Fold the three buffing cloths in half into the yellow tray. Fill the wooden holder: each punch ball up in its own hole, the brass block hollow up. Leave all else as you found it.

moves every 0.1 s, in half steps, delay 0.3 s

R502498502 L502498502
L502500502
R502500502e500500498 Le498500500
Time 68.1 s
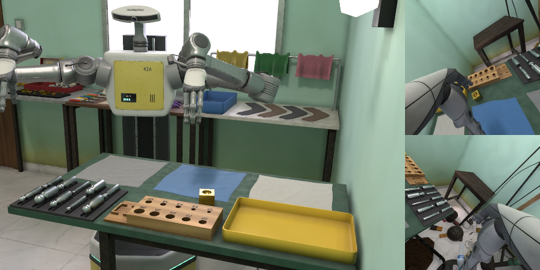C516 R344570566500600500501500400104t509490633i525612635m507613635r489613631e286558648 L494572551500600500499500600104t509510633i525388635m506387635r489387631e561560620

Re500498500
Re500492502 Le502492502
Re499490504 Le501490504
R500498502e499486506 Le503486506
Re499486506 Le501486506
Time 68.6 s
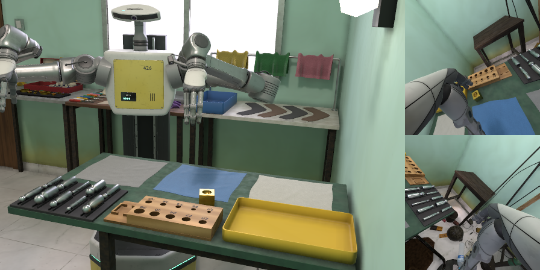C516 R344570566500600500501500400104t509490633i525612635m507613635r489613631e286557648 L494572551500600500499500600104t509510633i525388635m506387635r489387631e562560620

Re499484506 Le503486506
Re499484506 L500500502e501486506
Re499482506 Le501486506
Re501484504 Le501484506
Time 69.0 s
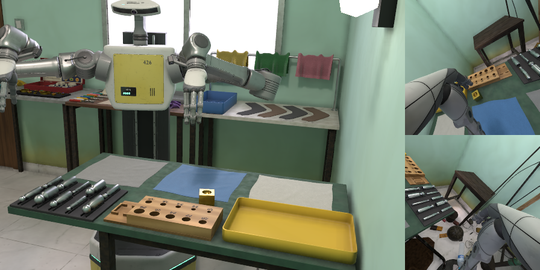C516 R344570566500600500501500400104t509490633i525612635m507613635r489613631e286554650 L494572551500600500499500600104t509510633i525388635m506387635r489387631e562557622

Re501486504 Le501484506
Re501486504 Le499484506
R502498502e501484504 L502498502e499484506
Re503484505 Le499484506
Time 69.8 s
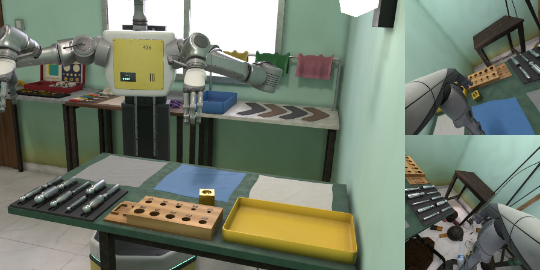C516 R344570566500600500501500400104t509490633i525612635m507613635r489613631e285547653 L493572551500600500499500600104t509510633i525388635m506387635r489387631e563550625

hold
hold
hold
hold
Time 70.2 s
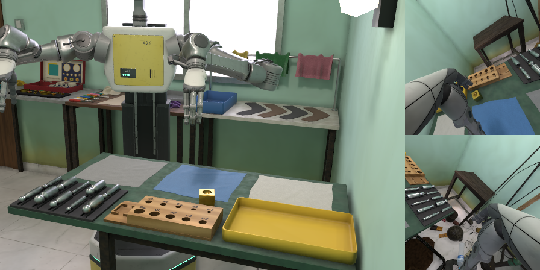C516 R344570566500600500501500400104t509490633i525612635m507613635r489613631e285545654 L494572551500600500499500600104t509510633i525388635m506387635r489387631e564548626

L500498502
L497498504 B500501500
L495498503 B500502500
L495498503 B501503500
L495498503 B501503500
R502498502 L494498503 B501504500
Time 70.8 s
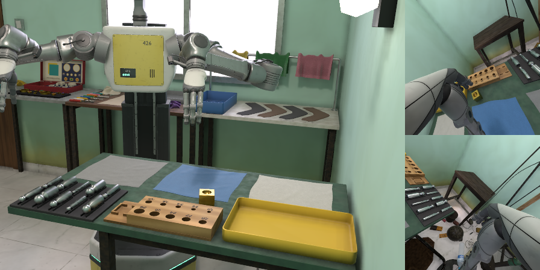C516 R344570566500600500501500400104t509490633i525612635m507613635r489613631e285545654 L493572551500600500499500600104t509510633i525388635m506387635r489387631e564548626

L492498503 B500505500
L489496505 B501506500
L489498505 B501506500
L487498504 B501507500
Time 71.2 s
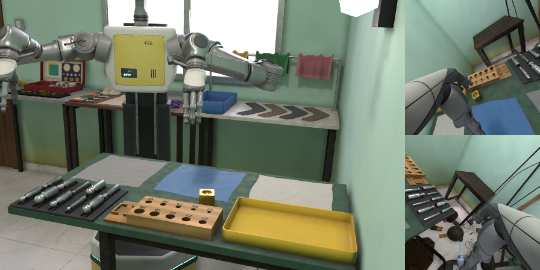C516 R345570565500600500501500400104t509490633i525612635m507613635r489613631e287545654 L493572551500600500499500600104t509510633i525388635m506387635r489387631e564548625

L485498504 B501508500
L483496506 B502509500
L481498505 B502509501
L481500503 B502510501
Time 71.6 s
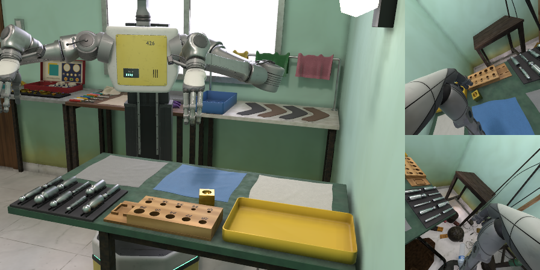C516 R348570565500600500501500400104t509490633i525612635m507613635r489613631e289545654 L493572551500600500499500600104t509510633i525388635m506387635r489387631e565549623

L481500505 B502511500
L479498507 B502511500
L477498507 B502512500
L475498505 B502512500
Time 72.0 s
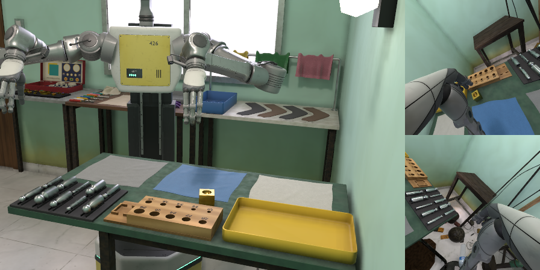C516 R351570564500600500501500400104t509490633i525612635m507613635r489613631e293545653 L493572551500600500499500600104t509510633i525388635m506387635r489387631e566550620

L475498505 B502513500
L473500506 B502513501
L473498508 B502514501
L473498506 B502515500
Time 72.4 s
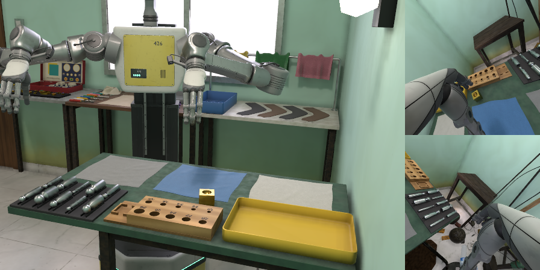C516 R356570564500600500501500400104t509490633i525612635m507613635r489613631e298545652 L493572551500600500499500600104t509510633i525388635m506387635r489387631e568550616

L471496506 B502516500
L469498506 B503516500
L469500508 B503516500
L469500508 B503516500
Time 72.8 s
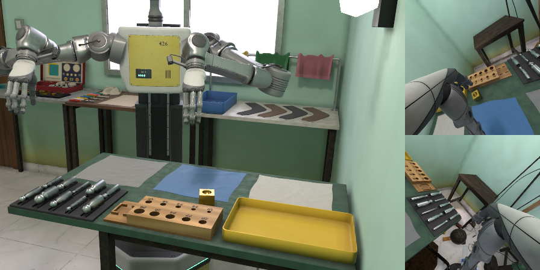C516 R362570563500600500502500400104t509490633i525612635m507613635r489613631e304545651 L493572551500600500499500600104t509510633i525388635m506387635r489387631e570551612

L467498507 B503516501
L467496507 B503517501
L467498507 B503518500
L469500508 B503518500
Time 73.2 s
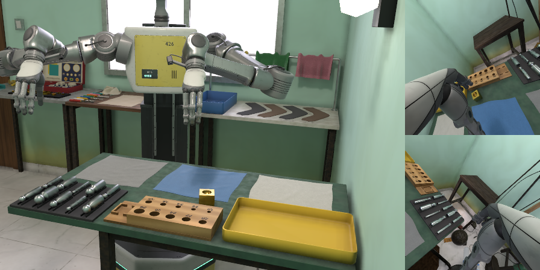C516 R369570562500600500502500400104t509490633i525612635m507613635r489613631e310545650 L493572551500600500498500600104t509510633i525388635m506387635r489387631e571552608

L467498507 B503517500
L465498507e474498484 B503518501
L463498507 B503518501
L465498507 B503518500
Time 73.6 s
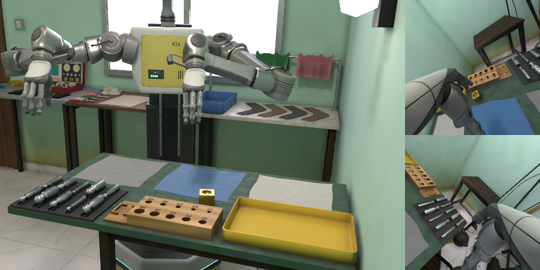C516 R376570560500600500502500400104t509490633i525612635m507613635r489613631e317545649 L493572551500600500498500600104t509510633i525388635m506387635r489387631e572553603

L465498507 B503518500
L464498509 B503519500
L466500509 B503519501
L464498509 B503518500
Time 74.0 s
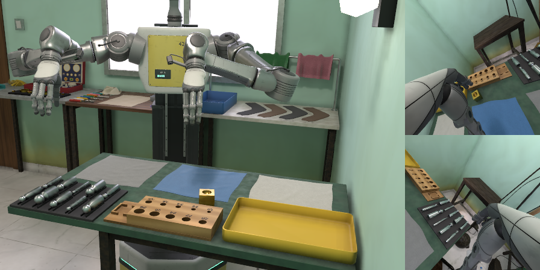C516 R384570559500600500502500400104t509490633i525612635m507613635r489613631e325545647 L493572551500600500498500600104t509510633i525388635m506387635r489387631e574552599

L465498507 B503518500
L463498507 B503518500
L465498507 B503519501
L467498507 B503518501
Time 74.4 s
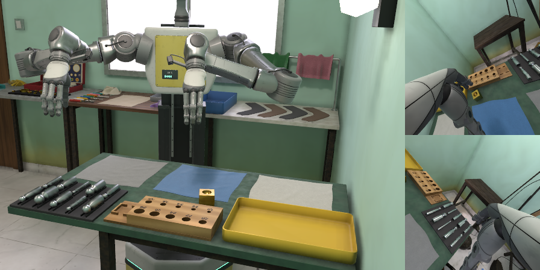C516 R392570558500600500502500400104t509490633i525612635m507613635r489613631e333545646 L493572551500600500498500600104t509510633i525388635m506387635r489387631e575553595

L467498507 B503518500
L467498507 B503518500
L464498509e471494490 B503518500
L467498507 B503517501
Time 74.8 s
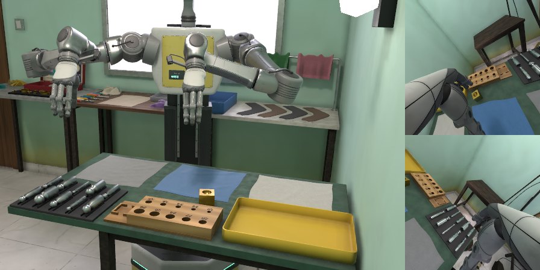C516 R399570557500600500502500400104t509490633i525612635m507613635r489613631e340545645 L493572551500600500498500600104t509510633i525388635m506387635r489387631e575553591

L469498508500502500500 B503517501
L469498508 B503516500
L469498508 B502516500
L469498506 B502516500
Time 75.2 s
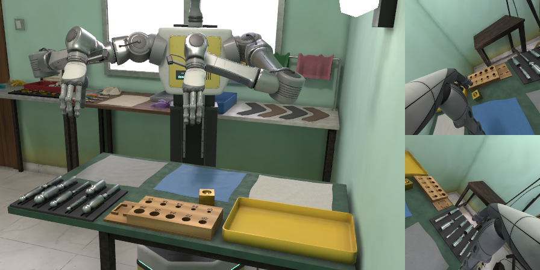C516 R406570556500600500502500400104t509490633i525612635m507613635r489613631e347545644 L493572551500600500498500600104t509510633i525388635m506387635r489387631e576552588

L471498506 B502516500
L475498507 B503515500
L473498506 B503514501
L473498506 B503514501
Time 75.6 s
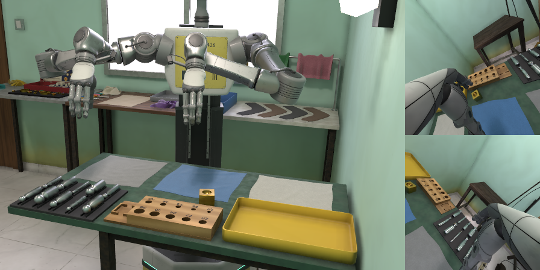C516 R413570555500600500502500400104t509490633i525612635m507613635r489613631e354545643 L493572551500600501499499600104t509510633i525388635m506387635r489387631e576552586

L473498506 B502513500
L477498507 B502513500
L479498507 B502512500
L479498507 B502512500
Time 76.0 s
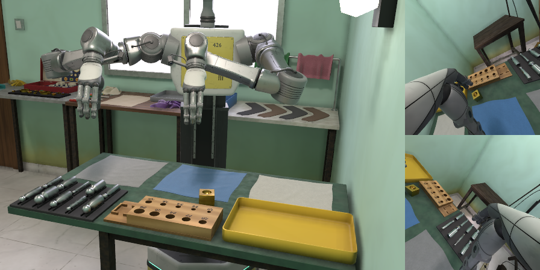C516 R419570553500600500502500400104t509490633i525612635m507613635r489613631e360545641 L493572551500600501498499600104t509510633i525388635m506387635r489387631e577552584

L481498505 B502511500
L481498505 B502510500
L483498506 B501509500
L483498506 B501509501
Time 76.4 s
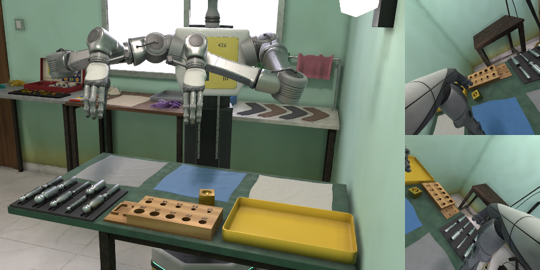C516 R424570553500600500502500400104t509490633i525612635m507613635r489613631e365545641 L493572551500600500498500600104t509510633i525388635m506387635r489387631e577551583

L485498506 B501508501
L487498504 B502508500
L488498502e488494498 B501507500
L490498503e492490497 B501506500
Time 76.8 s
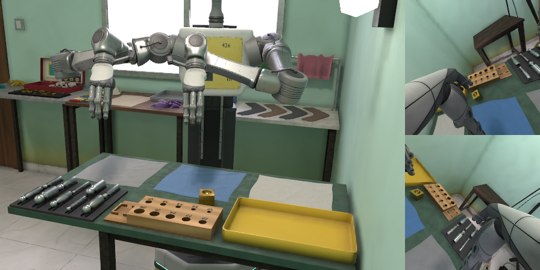C516 R428570552500600500502500400104t509490633i525612635m507613635r489613631e369545640 L493572551500600500498500600104t509510633i525388635m506387635r489387631e577551582

L491498505e492496499 B501505500
L493498505e490502501 B501505500
L495498503e492502501 B501504500
L497498504e496498499 B500503500
